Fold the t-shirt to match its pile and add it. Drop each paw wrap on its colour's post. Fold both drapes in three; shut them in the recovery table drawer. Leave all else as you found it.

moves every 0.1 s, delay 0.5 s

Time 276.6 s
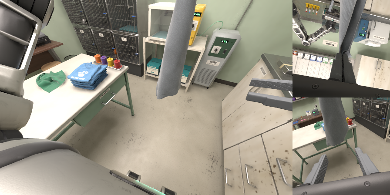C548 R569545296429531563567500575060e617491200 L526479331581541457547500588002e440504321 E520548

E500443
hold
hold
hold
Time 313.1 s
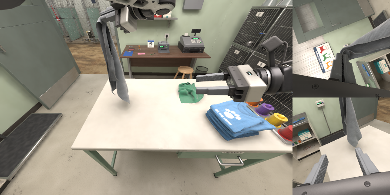C543 R543546314412531535537500593060e620492240 L465508360413522544492582444002e456488292 E500543

Re513524494
Re512524495
Re511524496
Re510525496
Re508524497
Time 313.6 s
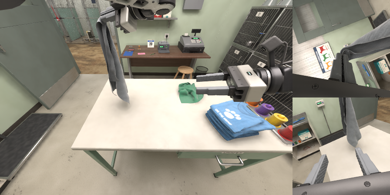C543 R543546314412531535537500593060e622495239 L465508360413522544492582444002e456488292 E500543

Re507523497
Re506523498
Re506526498
Re504526500
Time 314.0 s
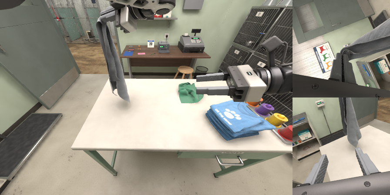C543 R543546314412531535537500593060e627506237 L465508360413522544492582444002e456488292 E500543

Re503524500
R500500500500500500485e502526501
R495502502e501546507
R488504507e497557517
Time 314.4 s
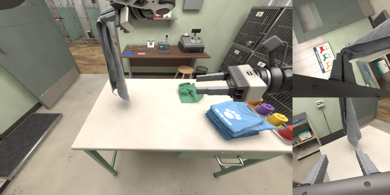C543 R543546314412531535537500593060e630516236 L465507360413522544492582444002e456488292 E500543

R482506512500501500500e492551525
R473507517500502500500
R465509520
R463509522500502499500
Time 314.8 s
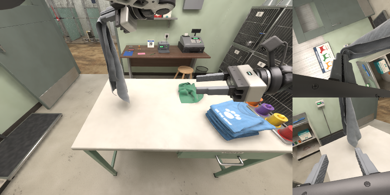C543 R542546314412531535537500593045e632527236 L465508360413522544492582444002e456488292 E500543

R463510522500503499500
R464510522
R464510522500502500500
R465510522500503500500
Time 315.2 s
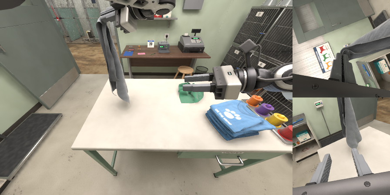C543 R532549320412531536538500593045e629549246 L465508360413522544492582444002e456488292 E500543

R465510522
R465511522500502500500
R464511522500502500500
R464510522500503500500
